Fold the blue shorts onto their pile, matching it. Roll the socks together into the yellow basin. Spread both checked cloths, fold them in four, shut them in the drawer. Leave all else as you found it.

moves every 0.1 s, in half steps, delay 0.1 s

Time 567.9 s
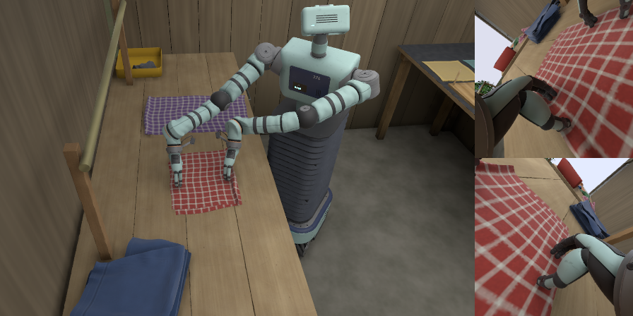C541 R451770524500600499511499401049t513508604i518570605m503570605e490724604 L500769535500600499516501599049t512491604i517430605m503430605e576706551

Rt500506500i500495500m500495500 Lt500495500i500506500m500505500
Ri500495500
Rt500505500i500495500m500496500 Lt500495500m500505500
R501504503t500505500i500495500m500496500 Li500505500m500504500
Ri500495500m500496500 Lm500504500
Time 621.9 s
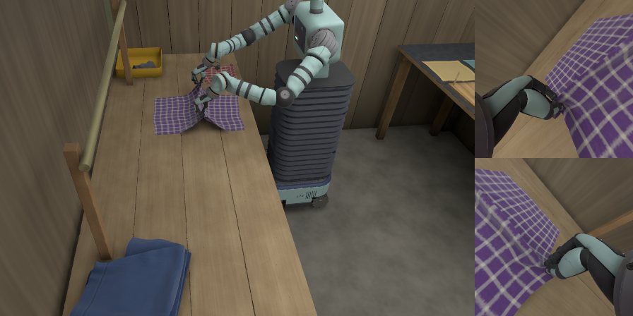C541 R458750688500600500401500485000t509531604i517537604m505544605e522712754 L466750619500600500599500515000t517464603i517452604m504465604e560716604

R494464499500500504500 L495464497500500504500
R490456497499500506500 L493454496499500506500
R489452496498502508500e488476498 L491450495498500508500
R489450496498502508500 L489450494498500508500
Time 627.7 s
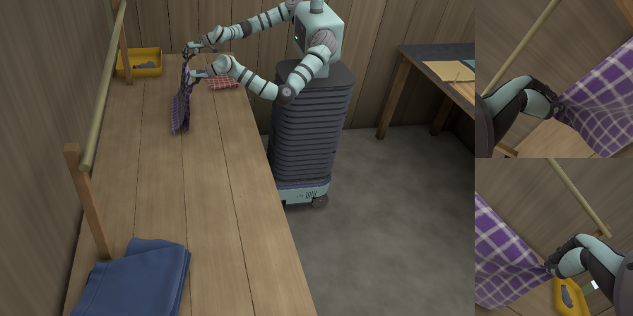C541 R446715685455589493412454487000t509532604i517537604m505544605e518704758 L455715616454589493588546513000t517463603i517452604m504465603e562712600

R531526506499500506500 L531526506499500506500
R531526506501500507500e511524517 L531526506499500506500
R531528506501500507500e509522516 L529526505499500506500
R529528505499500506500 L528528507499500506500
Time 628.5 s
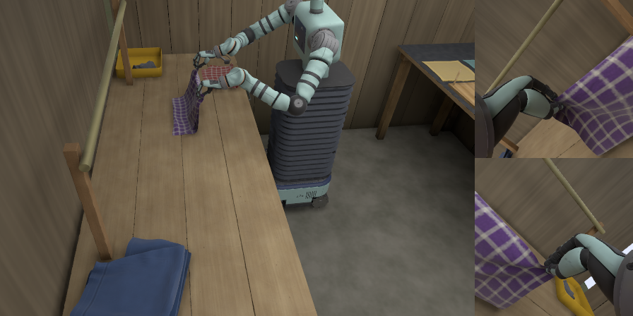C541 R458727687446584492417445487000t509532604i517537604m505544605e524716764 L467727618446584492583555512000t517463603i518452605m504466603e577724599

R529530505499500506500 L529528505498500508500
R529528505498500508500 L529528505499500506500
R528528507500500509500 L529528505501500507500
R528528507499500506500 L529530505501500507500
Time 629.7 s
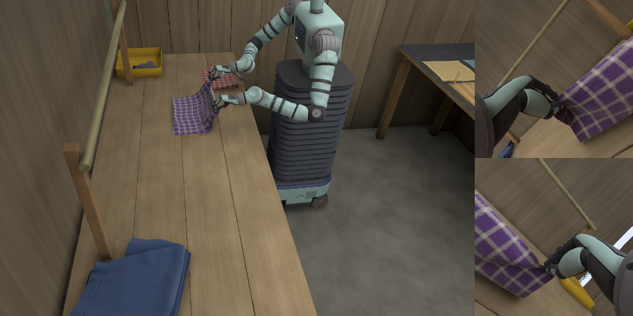C541 R476746690435575490426434489000t509532604i517537604m505544605e536730771 L485746620435575491574566511000t518463603i518451605m504467603e602738606

R529528505500500504500e518516505 L529528505500500504500
R529528505500500504500e519516506 L529528505499500506500
R528530507500500504500e520516504 L529530505
R528528507499500506500e520516504 L529528505500500504500
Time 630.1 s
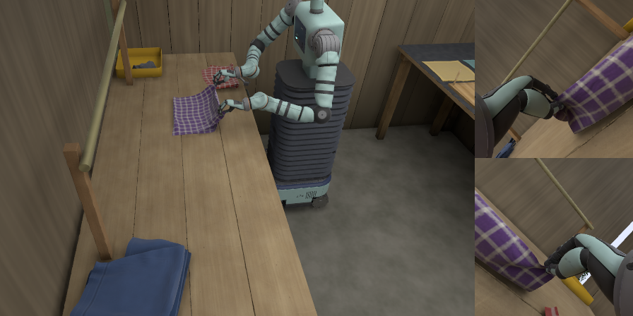C541 R482752691432573490428432489000t509532604i517537604m505544605e540734772 L491752621433573490572568511000t518463603i518451605m504467603e609741610

R529528505e519514503 L529528505499498506500
R531528506498500504500e519514503 L531528506499498506500
R531526506498500504500 L531526506
R531526506500500504500 L529526505499500502500
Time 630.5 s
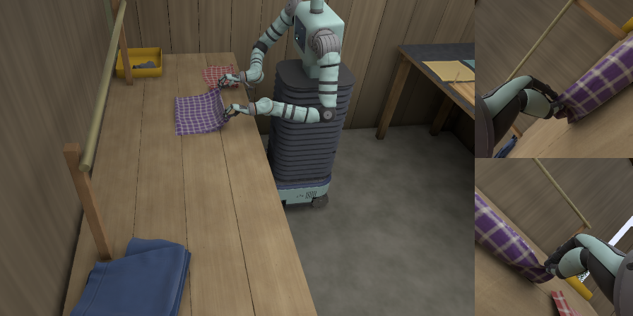C541 R489758691430571489430429489000t509532604i517537604m505544605e544737773 L498758622430571490570571511000t518463603i518451605m504467603e617744618

R531526506 L529526505499500502500
R529524505 L531524506499500502500
R525520505 L527520506499500502500
R519514503499500502500 L519514503
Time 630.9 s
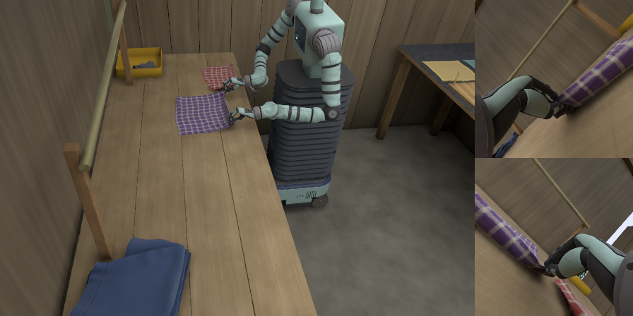C541 R495763692429570489431428489000t509532604i517537604m505544605e549740774 L504763623429570489569572510000t518463603i518451605m504467603e624746624

R510508503
hold
L502500501
hold
L502500501
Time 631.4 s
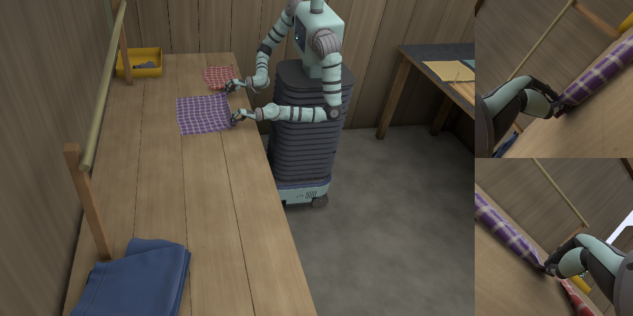C541 R496764693429569489431428490000t509532604i517537604m505544605e550740774 L505764623429570489569572510000t518463603i518451605m504467603e625746625

hold
Rt508533482i498484490m500489494 Lt500473484i498519490m501505496
Rt506516493i499499498m499500498 Lt497490495i499508497m499492501
Rt504494500i500517502m500513500 Lt495511501i499493500m499480503
Rt504485501i500520502m501516501 Lt495519502i500489501m499478503
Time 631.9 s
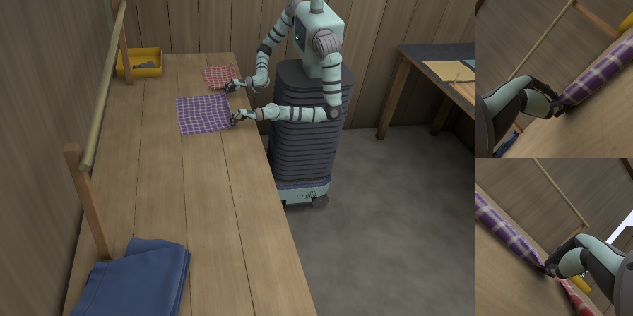C541 R496764693429569489431428490000t508533603i517542604m503547605e550740774 L505764623429570489569572510000t517464602i518450605m503459604e625746625

Rt505482501i501522500m501515500 Lt495522502i500488501m501482501
R502500501t502489501i501512500m501507500 Lt498513501i500493500m501488500
Ri500504500 Lt500504500m500494500
hold
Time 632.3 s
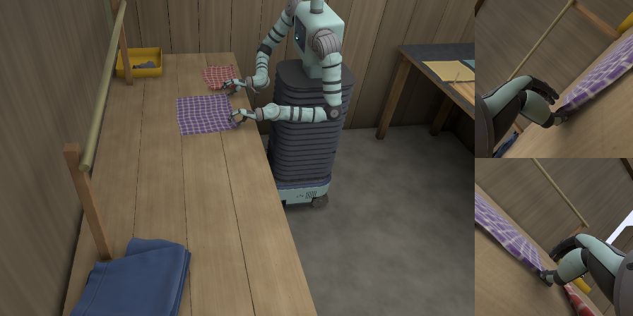C541 R496764693429569489431428490031t513517605i518562605m504561605e550741774 L505764623429570489569572510031t513483604i518439605m504440605e625746625

Rt500501500
hold
L503500499
R502500501
R504500502
L504500502
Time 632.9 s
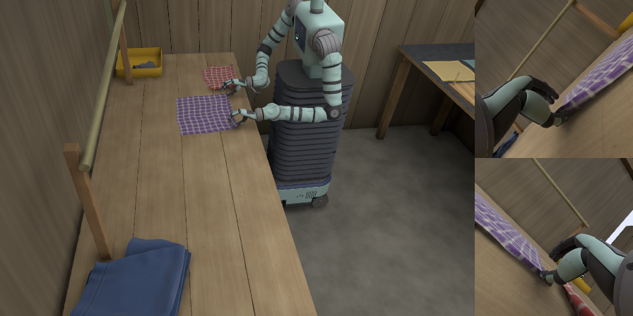C541 R496764693429569489431428490030t513518605i517561605m504561605e550741774 L505764623429570489569572510030t513482604i518439605m503439605e625746625

hold
R502500501
R504500502
L503500499
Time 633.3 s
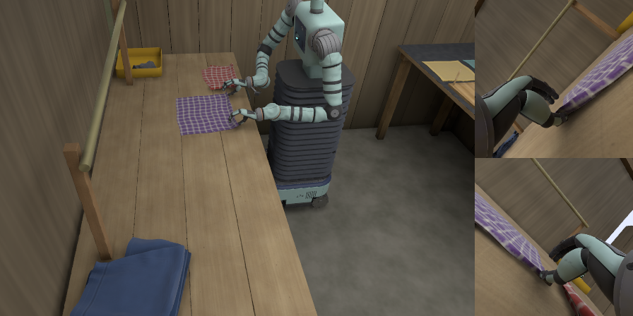C541 R496764693429569489431428490030t513518605i517561605m504561605e550741775 L505764623429570489569572510030t513482604i518439605m503439605e625746625

L504500500
R502500501
L502498501
hold
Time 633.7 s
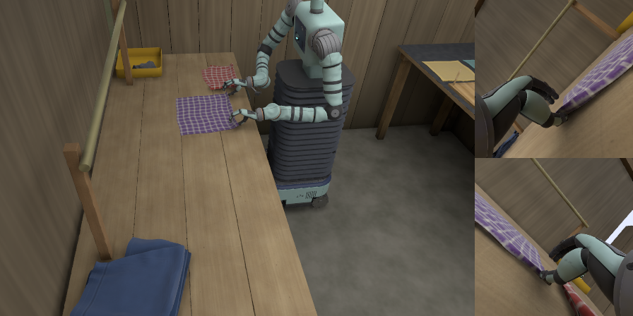C541 R497764693429569489431428490030t513518605i517561605m504561605e550741775 L506764623429570489569572510030t513482604i518439605m503439605e626746625

R502500501
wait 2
R514498503 L512498502
R526496507501500498500e508504507 L524496502501500498500
R534490509500500496500e510504510 L533492502
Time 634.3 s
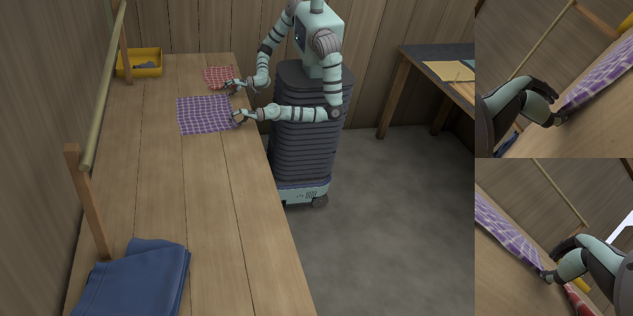C541 R499764694429570489431428489030t513518605i517561605m504561605e551741776 L507764623429570489569572511030t513482604i518439605m503439605e628745625

R533484511501500494500e514506512 L536486501500500496500
R525480509501500489500e512504511 L530478499501500489500
R514472508503500486500e505502507 L520472497502500485500
R506464506503502481500e502500501 L511464497503500481500e488460418
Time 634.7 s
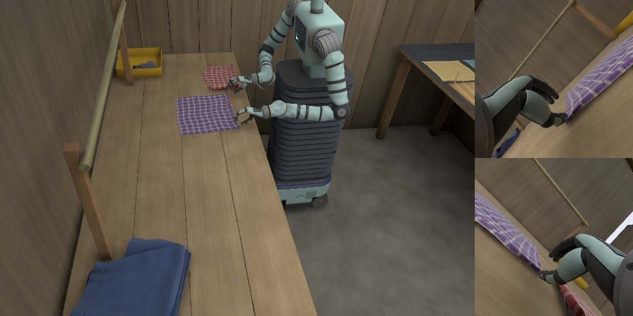C541 R505760696434574490427433489030t513518605i517561605m504561605e554742778 L514760623433574490573567511030t513482604i518439605m503439605e633740617

R502456505503502479500 L505456498505500478500e476458416
R499454502504500477500 L503454499505502475500
R497458501504500477500 L500456500503502474500
R496460500504500477500 L497458501503500474500
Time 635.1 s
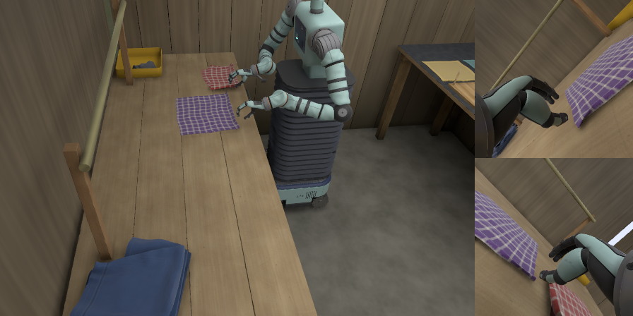C541 R505751696447585492416447487030t513518605i517561605m504561605e554743776 L516751623447584492583554513030t513482604i518439605m503439605e626732600

R493460501504500477500 L495462502505500475500
R491462500505500475500e498500462 L490464501505500475500
R488464498505500475500e496498454 L487464499505500475500
R483466498502500476500e497498448 L485464498505500475500
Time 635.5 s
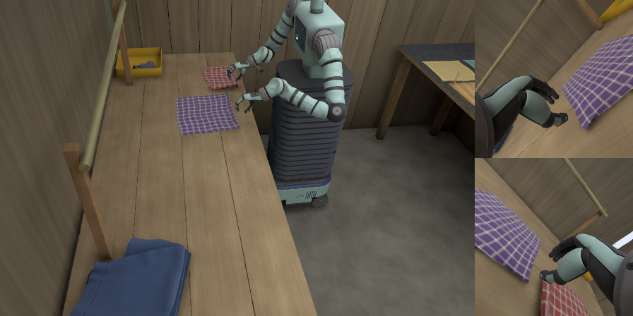C541 R504743696464593495408464486030t513518605i517561605m504561605e554743767 L514743623464593495592537514030t513482604i518439605m503439605e614726593

R480468498502502476500e497496443 L484466500503502474500
R479468497505500475500 L479466500503502474500
R477470496504500477500 L478468499505500475500
R480476498503500481500 L479476500504500480500
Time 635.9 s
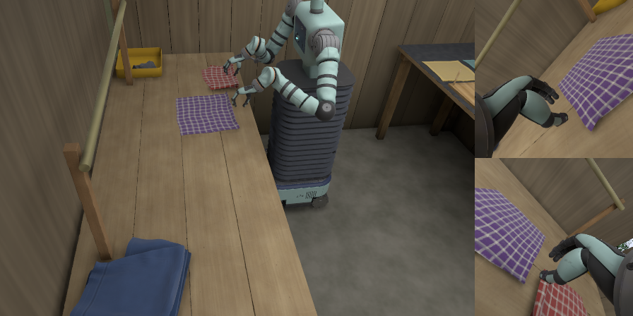C541 R500736695483599497403483485030t513518605i517561605m504561605e553741754 L511736622482598497597518514030t513482604i518439605m503439605e599719588

R487484499502500488500e485486469 L486484501503500486500
R494490499501500494500e486490488 L495490502
hold
L502498501500500500500
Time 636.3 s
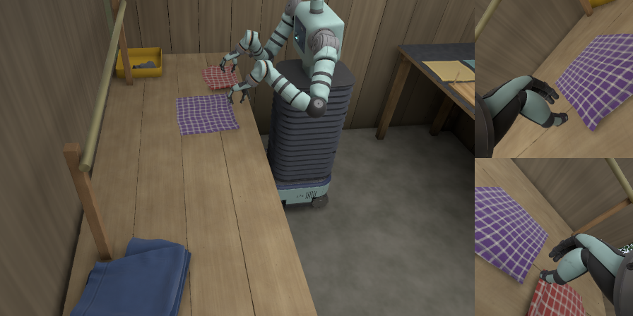C541 R497733695492600499401492485030t513518605i517561605m504561605e551739750 L508733622491600499598509515030t513482604i518439605m503439605e593717587

hold
hold
hold
B499504496
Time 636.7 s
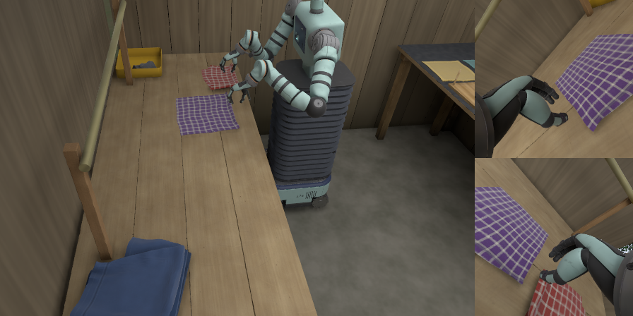C541 R497733695491600499402491485030t513518605i517561605m504561605e551739750 L508733622491600499598509515030t513482604i518439605m503439605e593717587

B497511489
L503500499 B494519481
B492526473
B491533466
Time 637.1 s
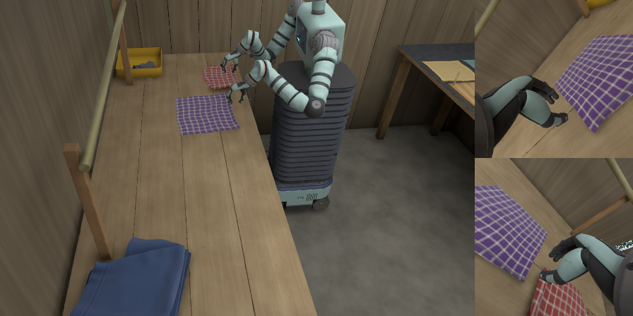C541 R500733694491600499401491490030t513518605i517561605m504561605e556739746 L507733621491600499599509510030t513482604i518439605m503439605e590717581

B489540459
B488547452
B487552447
B485557443
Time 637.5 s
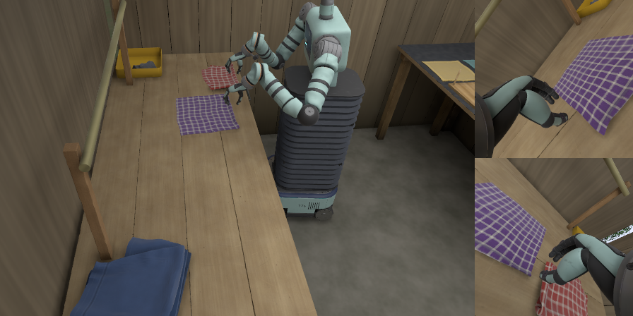C541 R506733691491600500400491505030t513518605i517561605m504561605e570739734 L503733617491600501600509495030t513482604i518439605m503439605e579717566

B484561438
B484564434
B484566433
B484567431
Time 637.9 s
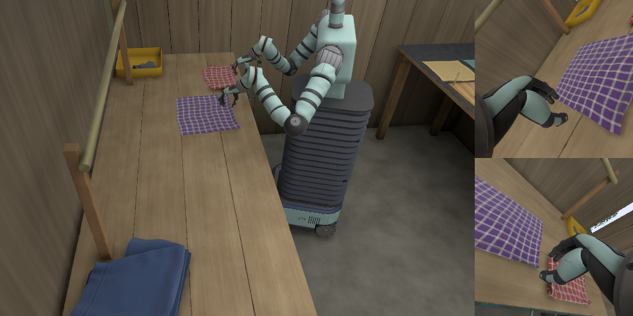C541 R515733684491600502403491524030t513518605i517561605m504561605e585739714 L497733613491600502597509476030t513482604i518439605m503439605e562717547

B484568431
B483568431
B483567432
B484564435
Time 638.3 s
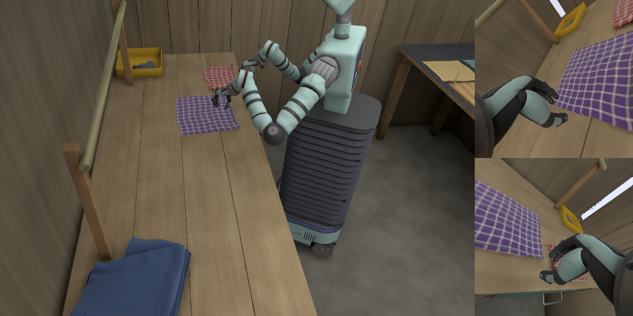C541 R522733676492600504411491544030t513518605i517561605m504561605e597739691 L489733610492600504589509456030t513482604i518439605m503439605e539717532

B485560439
B486556442
B487552447
B488547453
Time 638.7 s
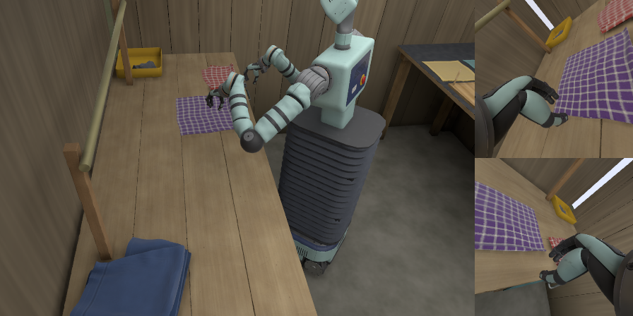C541 R527733668493600505420491559030t513518605i517561605m504561605e603739669 L483733609493600506580509441030t513482604i518439605m503439605e518717524

B489540459
B491533466
B493526473
B494519481
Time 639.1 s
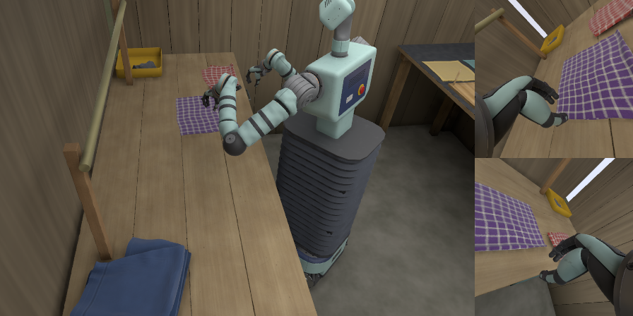C541 R529733663494600506427491567030t513518605i517561605m504561605e605739656 L478733608494600506573509433030t513482604i518439605m503439605e504717520

B496511489
hold
hold
hold
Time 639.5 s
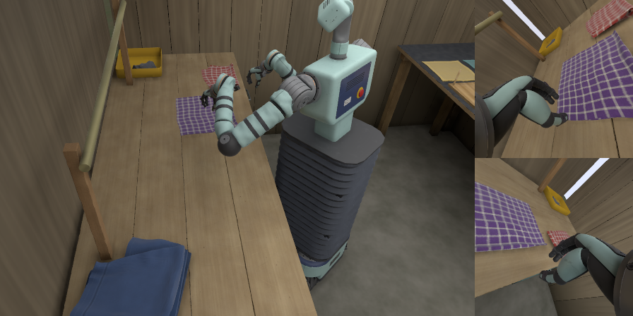C541 R529733662494600506428491569030t513518605i517561605m504561605e605739653 L478733609494600506572509431030t513482604i518439605m503439605e502717520

hold
hold
R491502495500504500500t499496500i500504500m500504500 L493502508500506500500t500505500i500496500m500495500
R481508494498508499500t499490500i500509500m500509500e484490507 L485506524498512499500t500510500i500491500m500490500
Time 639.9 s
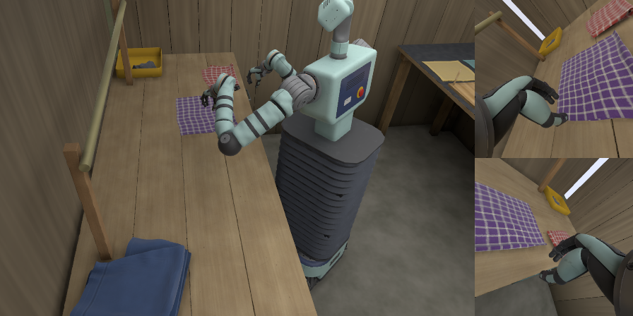C541 R528734661494600506429491570032t513518605i517562605m504562605e604739653 L477734609494600506571509430032t513483604i518438605m503438605e502717520

R470514492496510498500i500509500m500509500e478482515 L475514537496520498500
R461518492496514498500e472476514 L469518547496526498500
R458522488496516498500e470474513 L466520550498528499500
R460524489496516498500e470474513 L467524548498528499500
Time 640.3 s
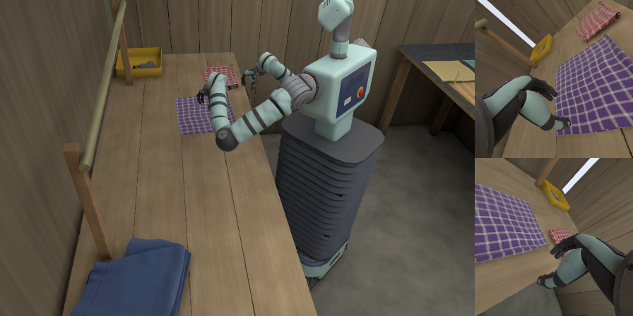C541 R520738659497600504436495577049t512509605i517570605m504570605e598734655 L470738619497600504557505418049t513492604i518430605m503430605e499717528

R464524491496514498500e470472513 L468524546498528499500
R463526493496514498500e470470513 L469526544496528498500
R464528494496516498500e471470511 L469528544496528498500
R467528493496516500500e472470510 L470530543498528499500
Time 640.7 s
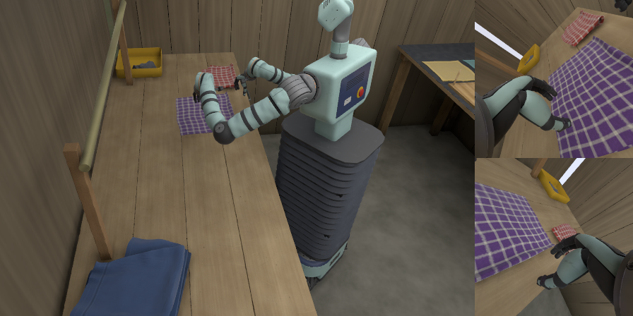C541 R511744658499600502445498584049t512509605i517570605m504571605e591727658 L463744629499600501539502408050t513492604i518430605m503429605e496717540

R469530494497514501500e472468510 L469530540498524499500
R469532494498510499500e473464512 L472530539498520499500
R470534497e474464513 L472534539
R471536498497502501500e477466512 L472538539
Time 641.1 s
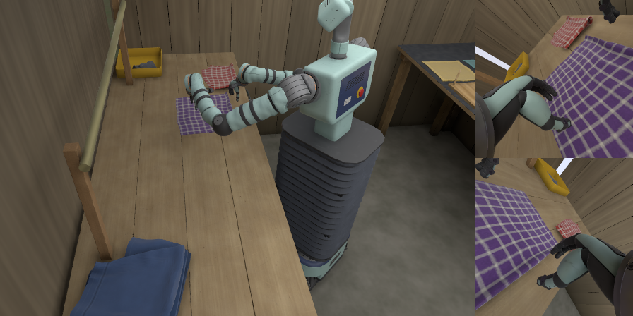C541 R504751657501600501452499588049t512508605i517570605m504571605e585720660 L456751638501600500525500403050t513492604i518430605m503429605e495716552

R473540499e479468509 L473540536
R477540501e480470503 L475542532
R481534501e485476498 L481536526
R488524500e488484498 L488524518
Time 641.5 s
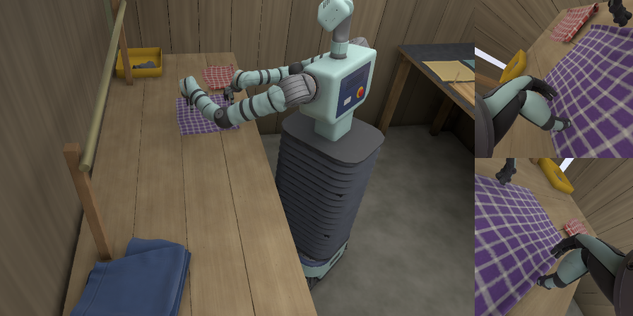C541 R498760657501600500453500588049t512508605i517570605m504571605e581713660 L450760645501600500525499403050t513492604i518430605m503429605e497716563

R496512500 L494512511
hold
hold
hold
R503506499 L501504498
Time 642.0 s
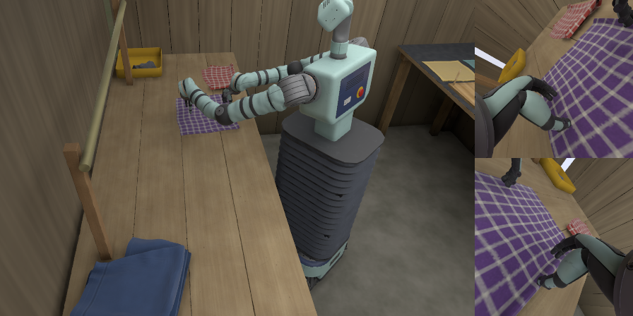C541 R497761657500600500452500588049t512508605i517571605m504571605e580713660 L449762646500600500525500403050t513492604i518430605m503429605e497715566

R502512501e496494503 L500510500
R500518500e495490502 L502518501
R500522500e494492499 L504524502
R500524500e496494495 L504524502
